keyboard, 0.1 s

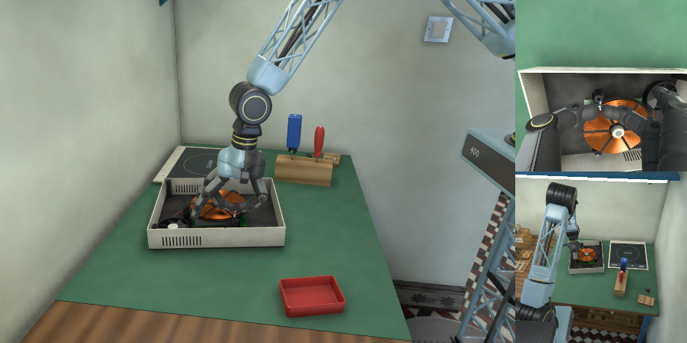R -39 478 775, -11 99 0, -99 -11 -6, 1, tips 0 -15 158, 30 96 176, 0 10 160, -30 94 176. Base. Camera 557, 2 43 90, 100 -4 0

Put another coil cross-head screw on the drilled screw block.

> a6 r12 w12 x1
